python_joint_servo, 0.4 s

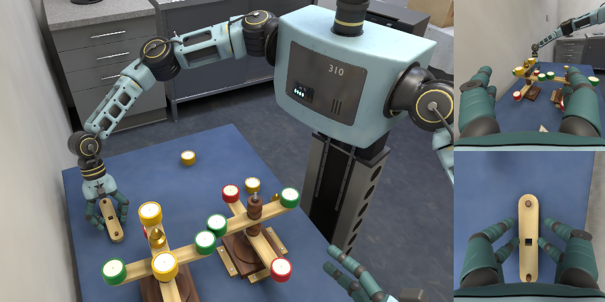R joints 74 45 -101 57 -63 57 -165, 572 -294 28, 9 37 -92, 97 -24 0, 44, tips 18 -30 131, 19 30 131, -19 21 131, -19 -24 132. L joints 24 52 -4 82 136 -87 8, 498 278 331, 16 -99 -7, -98 -15 -13, 112, tips 19 66 131, 19 -66 131, -19 -66 131, -19 66 131. Torso joints 739. Base. Camera 760 390 808, -51 -57 -65, -74 68 -1
right.servo_j([1.288, 0.783, -1.767, 0.995, -1.107, 0.988, -2.882])
right.gripper.move(0.044)
right.move_thumb(0.018, -0.030, 0.131)
right.move_index(0.019, 0.030, 0.131)
right.move_middle(-0.019, 0.021, 0.131)
right.move_ring(-0.019, -0.024, 0.132)
left.servo_j([0.418, 0.906, -0.068, 1.427, 2.366, -1.510, 0.144])
left.gripper.move(0.112)
left.move_thumb(0.019, 0.066, 0.131)
left.move_index(0.019, -0.066, 0.131)
left.move_middle(-0.019, -0.066, 0.131)
left.move_ring(-0.019, 0.066, 0.131)
torso.move(0.739)
base.move(0.000, 0.000, 0.000)

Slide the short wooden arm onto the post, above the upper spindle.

right.servo_j([1.425, 1.002, -1.804, 1.402, -1.226, 0.992, -2.652])
right.gripper.move(0.045)
right.move_index(0.019, 0.031, 0.131)
right.move_middle(-0.019, 0.003, 0.125)
right.move_ring(-0.019, -0.006, 0.126)
left.servo_j([0.417, 0.906, -0.067, 1.428, 2.367, -1.510, 0.144])
